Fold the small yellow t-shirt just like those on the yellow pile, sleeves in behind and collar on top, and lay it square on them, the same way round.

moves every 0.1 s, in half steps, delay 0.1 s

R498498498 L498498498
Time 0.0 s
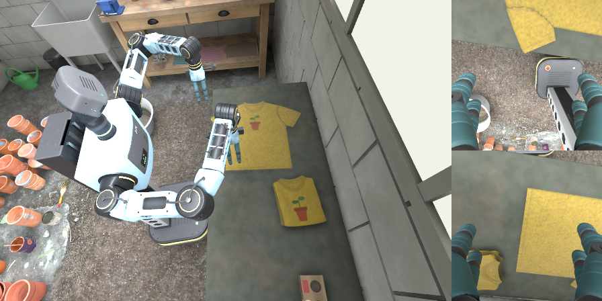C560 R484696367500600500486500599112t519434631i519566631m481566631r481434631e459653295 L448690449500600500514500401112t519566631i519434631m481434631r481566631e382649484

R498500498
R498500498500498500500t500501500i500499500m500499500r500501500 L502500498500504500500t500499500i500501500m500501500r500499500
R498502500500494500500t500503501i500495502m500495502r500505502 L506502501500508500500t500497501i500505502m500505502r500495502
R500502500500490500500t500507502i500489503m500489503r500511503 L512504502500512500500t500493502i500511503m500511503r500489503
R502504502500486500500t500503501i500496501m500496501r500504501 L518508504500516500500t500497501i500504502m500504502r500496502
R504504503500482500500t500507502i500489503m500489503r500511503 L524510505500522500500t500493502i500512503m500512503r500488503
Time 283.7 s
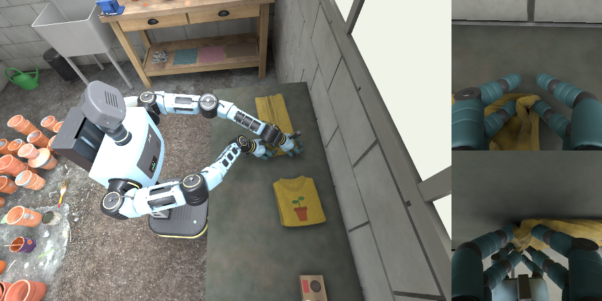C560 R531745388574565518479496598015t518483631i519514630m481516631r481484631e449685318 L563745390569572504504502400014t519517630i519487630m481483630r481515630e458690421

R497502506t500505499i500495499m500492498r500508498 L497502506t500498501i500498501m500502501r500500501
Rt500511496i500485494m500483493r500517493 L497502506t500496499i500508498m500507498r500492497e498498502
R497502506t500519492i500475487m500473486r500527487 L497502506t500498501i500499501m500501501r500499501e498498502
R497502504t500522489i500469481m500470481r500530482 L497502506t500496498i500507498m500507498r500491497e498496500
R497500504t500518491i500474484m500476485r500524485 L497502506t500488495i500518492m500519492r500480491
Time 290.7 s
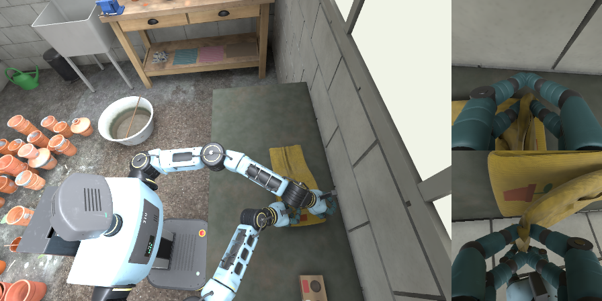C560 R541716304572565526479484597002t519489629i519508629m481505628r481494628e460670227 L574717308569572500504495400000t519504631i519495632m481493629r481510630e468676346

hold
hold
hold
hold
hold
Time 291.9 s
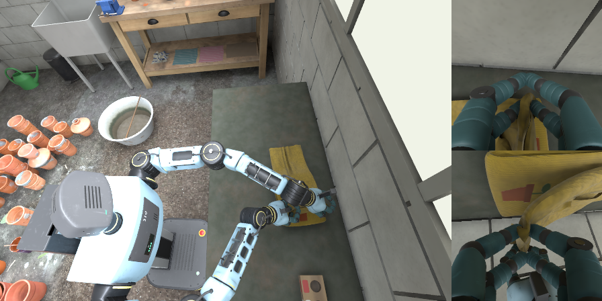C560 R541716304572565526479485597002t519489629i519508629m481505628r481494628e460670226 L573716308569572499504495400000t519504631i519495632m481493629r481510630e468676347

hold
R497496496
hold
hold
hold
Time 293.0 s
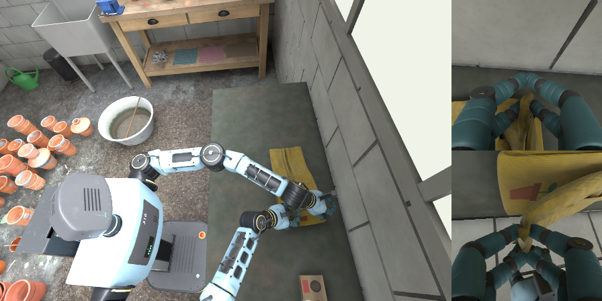C560 R541715297572565525479485597002t519489629i519508629m481505628r481494628e460670217 L574716302569572499504494400000t519504631i519495632m481493629r481510630e469675339

B509443499
B509440499
B509443500
B508449500
B506460500
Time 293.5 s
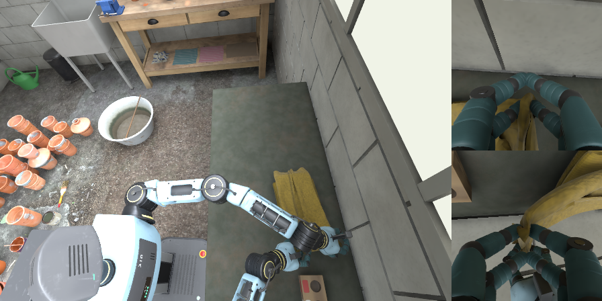C560 R544715265572565526479484597002t519489629i519508629m481505628r481494628e463670187 L576716270569572499504495400000t519504631i519495632m481493629r481510630e471675309

B504474500
B502489500
hold
hold
hold
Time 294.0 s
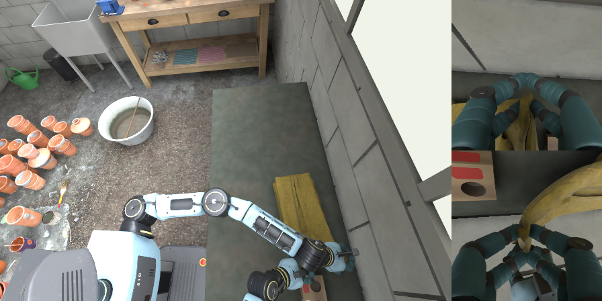C560 R545715259572565526479485597002t519489629i519508629m481505628r481494628e464670181 L577716264569572499504495400000t519504631i519495632m481493629r481510630e472675303

hold
hold
hold
hold
hold
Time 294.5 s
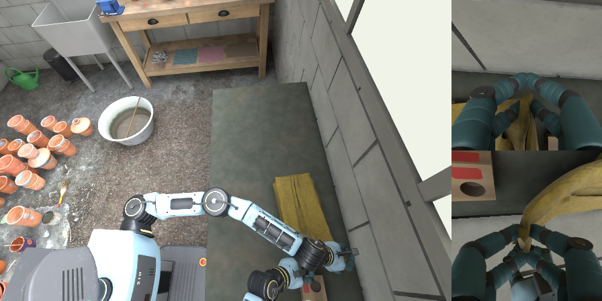C560 R545715258572565526479485597002t519489629i519508629m481505628r481494628e463670180 L577716263569572499504495400000t519504631i519495632m481493629r481510630e472675302

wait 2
R498496498 L496496499
R498492500 L498492500
R500484500 L498484500
R500478500 L500476498
R502474500 L500472498
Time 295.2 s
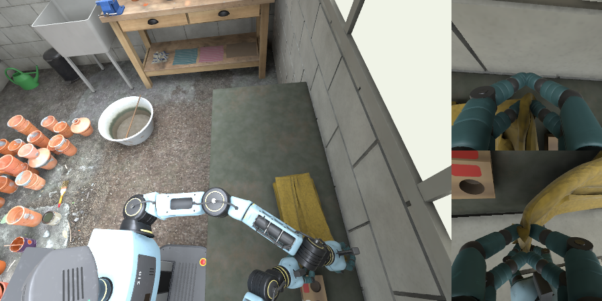C560 R545713259572565526479485597002t519489629i519508629m481505628r481494628e463669181 L578714264569572499504495400000t519504631i519495632m481493629r481510630e472675302

R502472500 L500472498
R504472501 L500472498
R502472500 L502472498
R502470500 L502470500
R502472500 L500472500
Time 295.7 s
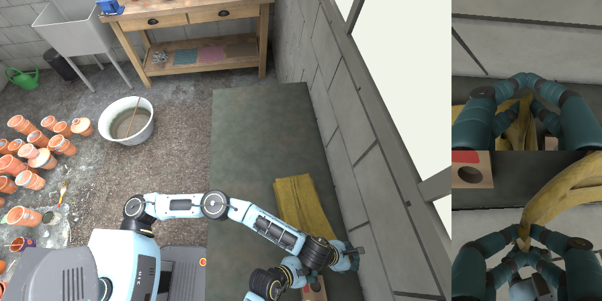C560 R546708259572565526479485597002t519489629i519508629m481505628r481494628e463667182 L579708263569572499504495400000t519504631i519495632m481493629r481510630e472673298

R502478500 L500476500
R500484500 L498484500
L498490500
hold
hold
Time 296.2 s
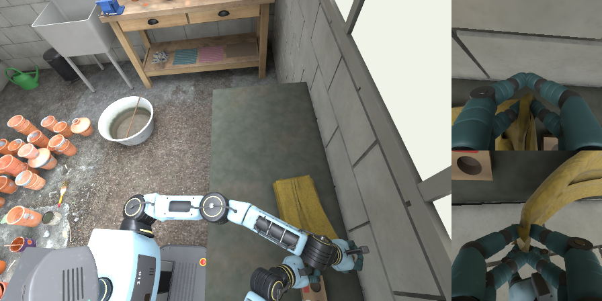C560 R547705259572565526479485597002t519489629i519508629m481505628r481494628e463666182 L579705263569572499504495400000t519504631i519495632m481493629r481510630e472672296

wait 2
R498496500 L496496501
R497492504 L496492503
R497484508 L495486507
R496480512 L494480511
R496476514 L494476513
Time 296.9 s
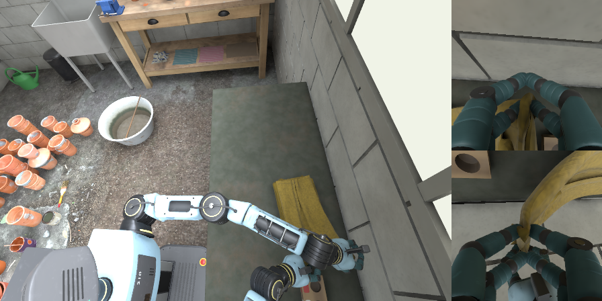C560 R547703260572565526479485597002t519489629i519508629m481505628r481494628e463666184 L579703264569572499504495400000t519504631i519495632m481493629r481510630e471671297

R496476514 L494474513
R498474514 L494474513
R496474514 L496474514
R497478510 L496480512
R497484508 L495486509
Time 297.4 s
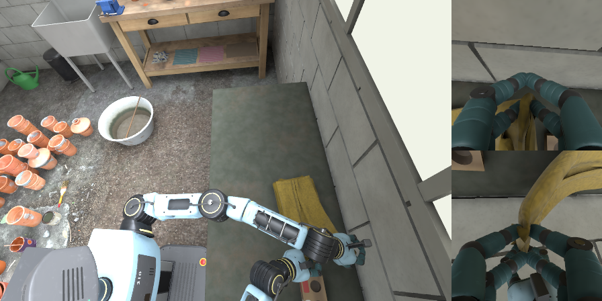C560 R547698263572565526479485597002t519489629i519508629m481505628r481494628e462665187 L580698267569572499504495400000t519504631i519495632m481493629r481510630e471669298

hold
L496496501
hold
hold
L494498499
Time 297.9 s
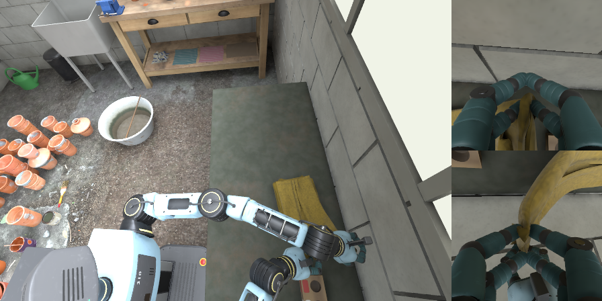C560 R547697264572565526479485597002t519489629i519508629m481505628r481494628e462664188 L580697268569572499504495400000t519504631i519495632m481493629r481510630e471669298

hold
hold
hold
B500501500
B498507500
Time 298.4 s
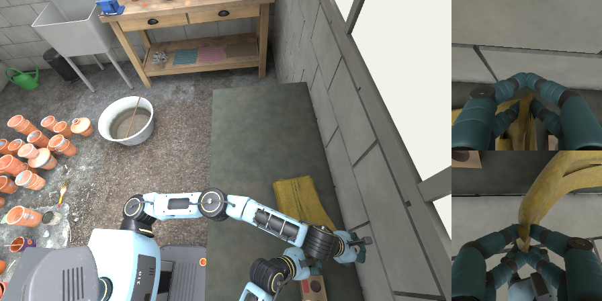C560 R547697264572565526479485597002t519489629i519508629m481505628r481494628e462664188 L579697268569572499504495400000t519504631i519495632m481493629r481510630e471669299

B496519500
B493533500
B491545501
B489554501
B488558501
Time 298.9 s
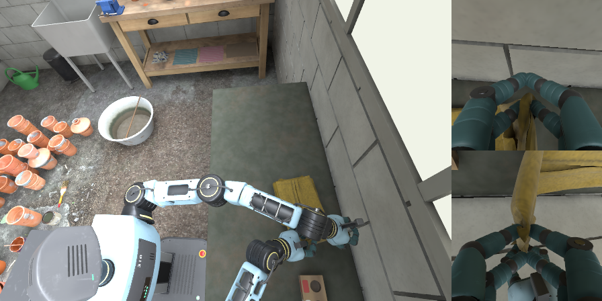C560 R544697283572565526479485597002t519489629i519508629m481505628r481494628e459664207 L577697287569572499504495400000t519504631i519495632m481493629r481510630e468669318

B488558500
B489554500
B490548501
B492538501
B495525500
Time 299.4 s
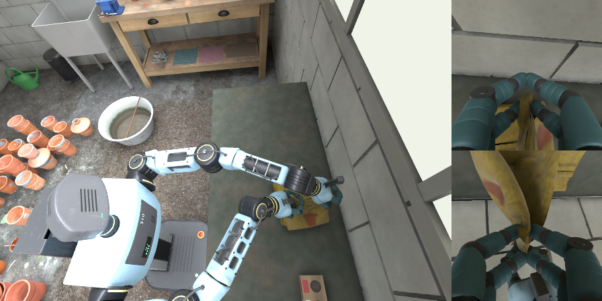C560 R540697311572565526479485597002t519489629i519508629m481505628r481494628e456664234 L573697315569572499504495400000t519504631i519495632m481493629r481510630e464669344

B498511500
hold
hold
hold
hold
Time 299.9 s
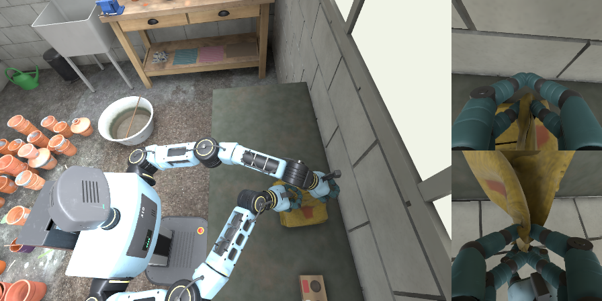C560 R540697312572565526479484597002t519489629i519508629m481505628r481494628e455664236 L573697316569572500504495400000t519504631i519495632m481493629r481510630e464669347

hold
hold
hold
hold
hold
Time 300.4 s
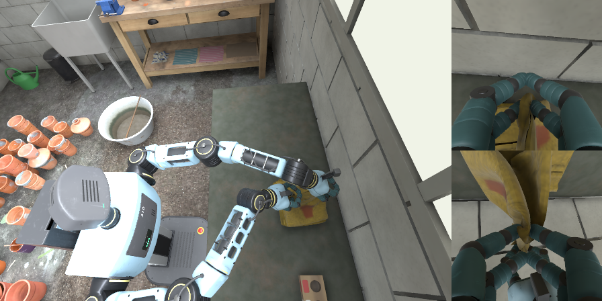C560 R540697313572565526479485597002t519489629i519508629m481505628r481494628e455664237 L573697317569572499504495400000t519504631i519495632m481493629r481510630e464669347

hold
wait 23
R496500501 L494500503
R495504505 L495504507
R496510514 L494510515
R495514522 L493516521
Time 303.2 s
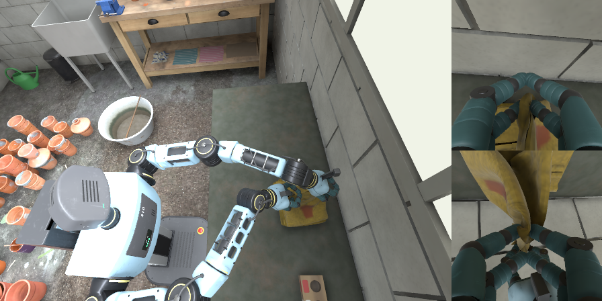C560 R540697314572565526479485597002t519489629i519508629m481505628r481494628e455665238 L572698318569572499504495400000t519504631i519495632m481493629r481510630e464669349

R495518524 L493520525
R493520523 L493522525500502500500
R493524521 L491522523
R493524519 L491524521
R494526517 L491524519
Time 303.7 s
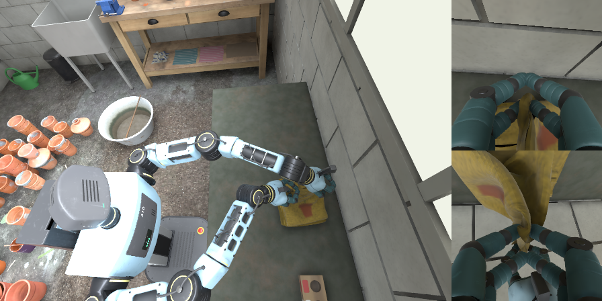C560 R539702319572565526479485597002t519489629i519508629m481505628r481494628e455667242 L572702323570572499504495400000t519504631i519495632m481493629r481510630e464671357

R494526517 L494526517
R496522512 L494520513
R497516508 L495516507
hold
hold
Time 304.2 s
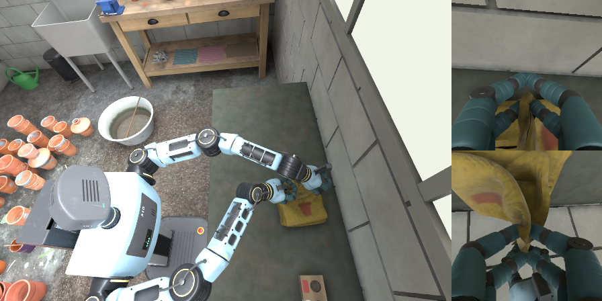C560 R539707322572565526479485597002t519489629i519508629m481505628r481494628e455670245 L571707327569572499504495400000t519504631i519495632m481493629r481510630e464673361

hold
hold
R496498497
L498498498
hold
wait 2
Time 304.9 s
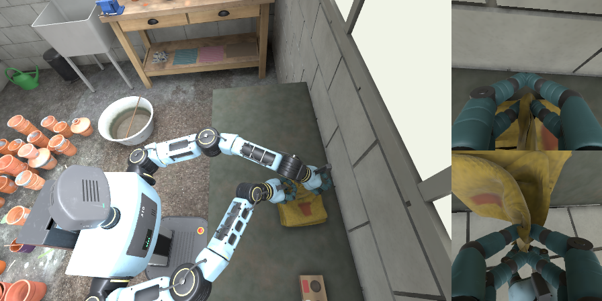C560 R539707322572565526479485597002t519489629i519508629m481505628r481494628e455670245 L571707327569572499504495400000t519504631i519495632m481493629r481510630e464673360

hold
R497494496 L497494496
R497488494 L497488494
R498478488 L498478488
R500472484 L498470484
R501468480 L499466480
R501468476 L499468476
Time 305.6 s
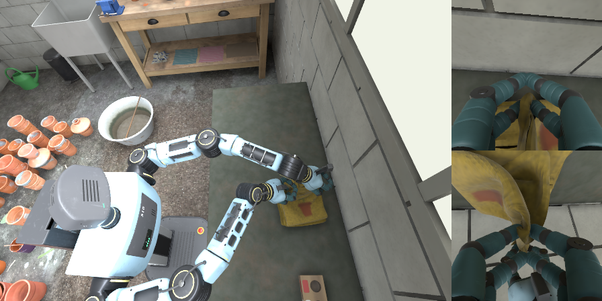C560 R539704321572565526479485597002t519489629i519508629m481505628r481494628e455668243 L572704325569572499504495400000t519504631i519495632m481493629r481510630e464672357

R500470472 L500470474
R500472472 L500472470
R500474468 L498474467
R500478468e499486476 L498478467
R500484472 L498484471
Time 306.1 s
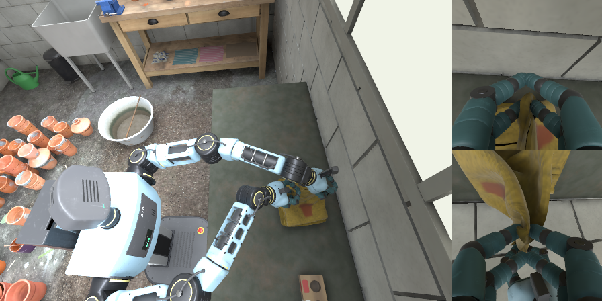C560 R540698315572565526479485597002t519489629i519508629m481505628r481494628e456665237 L572698319569572499504495400000t519504631i519495632m481493629r481510630e464670349

R499488480 L497488479
L496494487
hold
hold
hold
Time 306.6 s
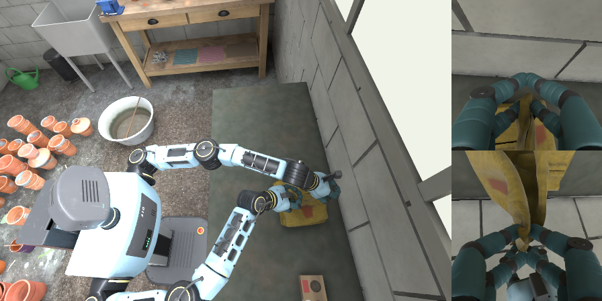C560 R540696312572565526479485597002t519489629i519508629m481505628r481494628e455664235 L573696315569572499504495400000t519504631i519495632m481493629r481510630e464669345

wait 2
L494498501
hold
L494500501
R496498497 L494500501
hold
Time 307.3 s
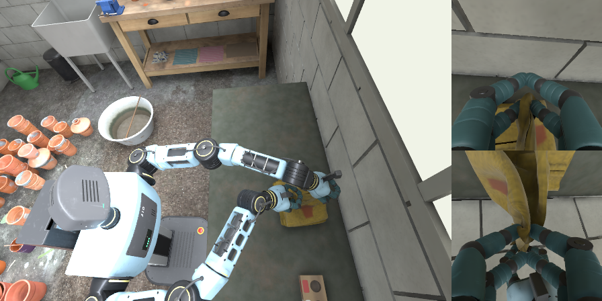C560 R540696312572565526479485597002t519489629i519508629m481505628r481494628e455664235 L573696316569572499504495400000t519504631i519495632m481493629r481510630e464669345

hold
hold
hold
B501496500
B502486500
B505472500
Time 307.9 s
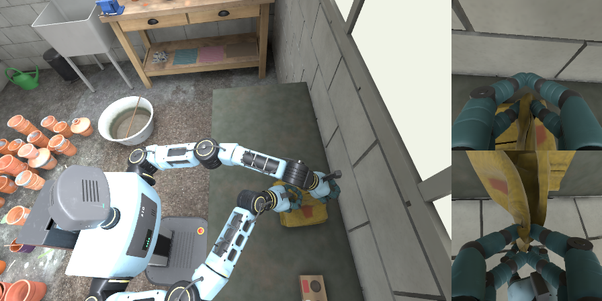C560 R540696311572565526479485597002t519489629i519508629m481505628r481494628e456664233 L573696315569572499504494400000t519504631i519495632m481493629r481510630e464669343

B508458500
B510447500
R499500492502500500500 B510442500
B510441500
B510445500
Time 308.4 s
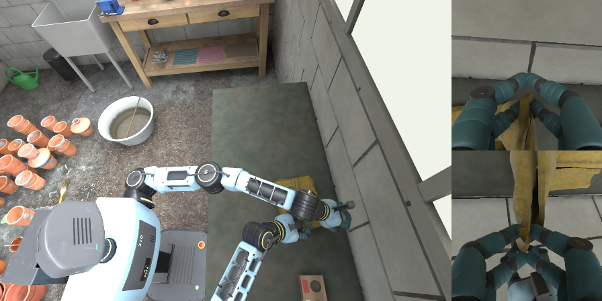C560 R544696282572565526479484596002t519489629i519508629m481505628r481494628e459664206 L576697286569572499504495400000t519504631i519495632m481493629r481510630e467669316

B509453500
B507465500
B504479500
hold
hold
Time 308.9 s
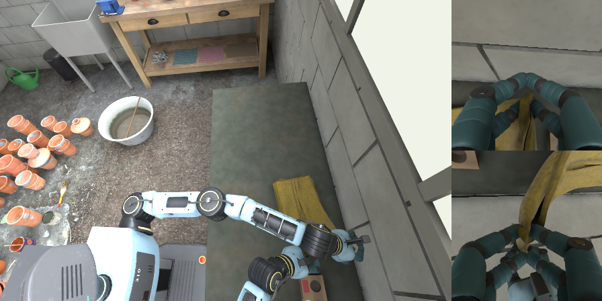C560 R546696265571565526479484596002t519489629i519508629m481505628r481494628e461664190 L578696269569572499504495400000t519504631i519495632m481493629r481510630e470669300

hold
hold
hold
hold
hold
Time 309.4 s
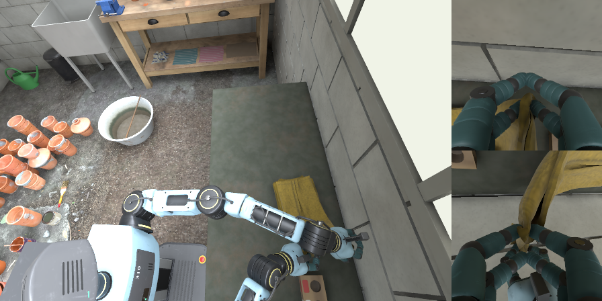C560 R545696266572565526479484596002t519489629i519508629m481505628r481494628e461664190 L578696270569572499504495400000t519504631i519495632m481493629r481510630e469669300

hold
R498502500 L496502499
R499504496 L497506496
R499512492 L497512494
R501518490 L499516492
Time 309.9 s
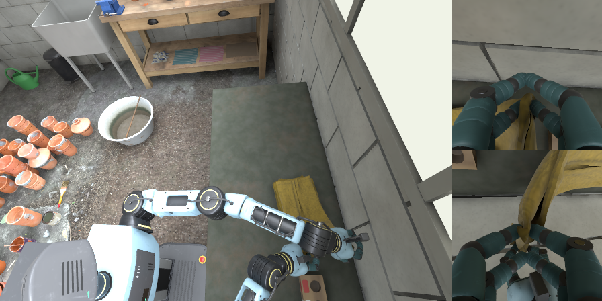C560 R546697266572565526479484597002t519489629i519508629m481505628r481494628e461664190 L578698270569572499504495400000t519504631i519495632m481493629r481510630e470670300

R502524488 L499524490
R504530486 L502530488
R504534486 L502534488
R504536486 L500534488
R502536488 L499534490
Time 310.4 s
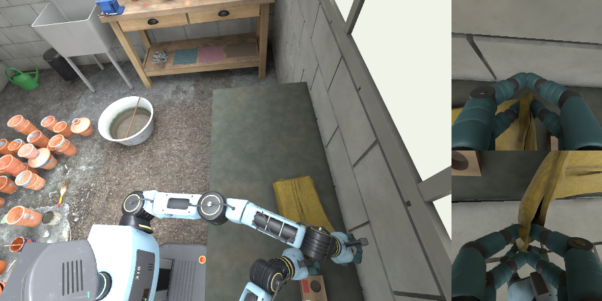C560 R547704264572565526479484597002t519489629i519508629m481505628r481494628e462668187 L580704268569572499504495400000t519504631i519495632m481493629r481510630e470673296

R499534492 L497534492
R499536492 L497536494
R501536492 L497536496
R501536492 L497538496
R499536494 L497536496
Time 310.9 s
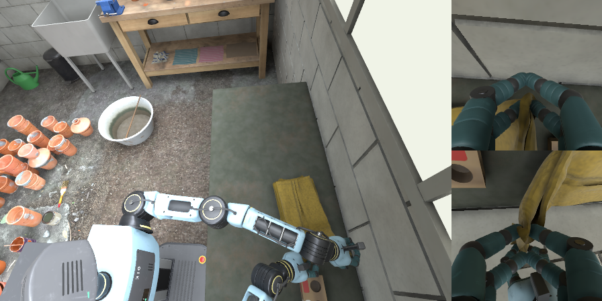C560 R548712262572565526479484597002t519489629i519508629m481505628r481494628e463671186 L580712266569572499504495400000t519504631i519495632m481493629r481510630e470677294

R499532496 L497532496
R498528498e501512504 L494526497
R496520497e501506504 L494520499
R496512499 L494512501
R496506499 L494506501
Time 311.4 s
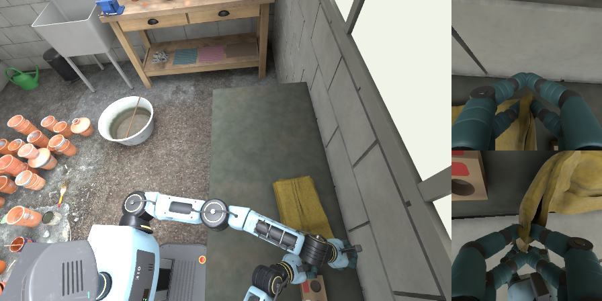C560 R548718262572565526479484596002t519489629i519508629m481505628r481494628e463673186 L581718266569572499504495400000t519504631i519495632m481493629r481510630e470680293

hold
hold
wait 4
L492498501
hold
hold
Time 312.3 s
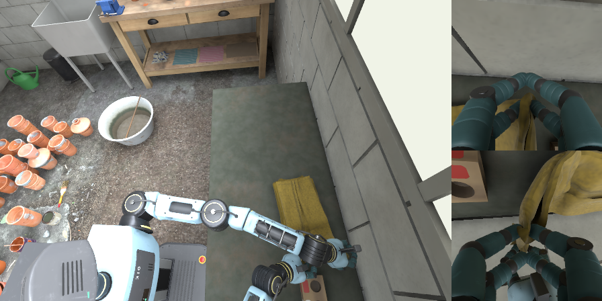C560 R548718262572565526479484596002t519489629i519508629m481505628r481494628e463673186 L580718266569572499504495400000t519504631i519495632m481493629r481510630e470680294

hold
hold
B499504500
B497514500
B495529499
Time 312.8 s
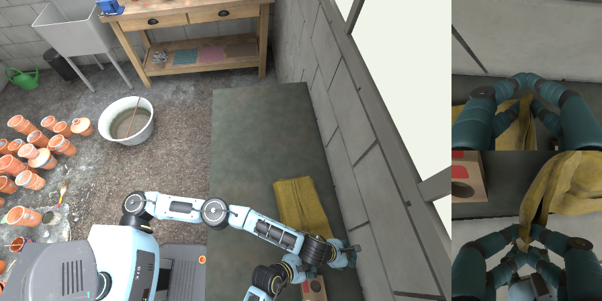C560 R548718262572565526479484596002t519489629i519508629m481505628r481494628e463673188 L580718266569572499504495400000t519504631i519495632m481493629r481510630e470680296

B492542499
B490552499
B489557499
B489557499
B490551499
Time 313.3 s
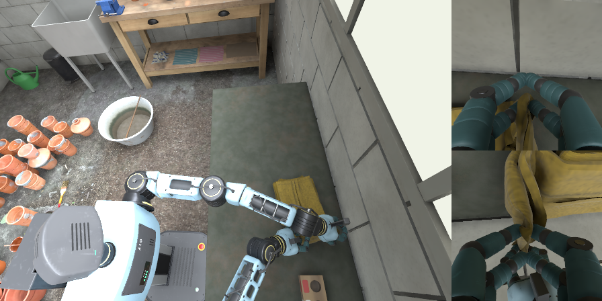C560 R544718287572565526479484597002t519489629i519508629m481505628r481494628e459673214 L577718291569572499503495400000t519504631i519495632m481493629r481510630e467680323

B492542499
B495529499
B497514500
hold
hold
